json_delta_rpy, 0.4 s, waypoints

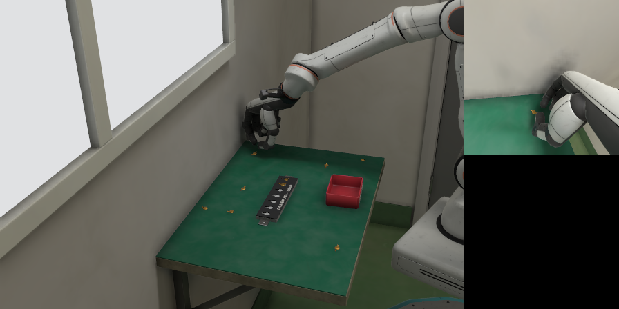R 652 115 19, 4 15 -99, 96 -29 0, 3, tips 25 48 155, 26 85 156, 9 61 105, -14 57 94, -30 55 84. Camera -288 1255 767, 60 -65 -46, -75 -66 -4

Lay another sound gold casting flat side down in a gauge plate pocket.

{"arm": {"position": {"x": 2.2, "y": 9.7, "z": -17.0}, "rotation": {"roll": 0.0, "pitch": 0.0, "yaw": 0.4}, "thumb": {"thumb_x": 0.0, "thumb_y": -0.1, "thumb_z": 0.0}, "index": {"index_x": -0.4, "index_y": -0.5, "index_z": 0.0}, "middle": {"middle_x": -0.2, "middle_y": 0.0, "middle_z": 0.4}, "little": {"little_x": 0.4, "little_y": 0.1, "little_z": 0.1}}}
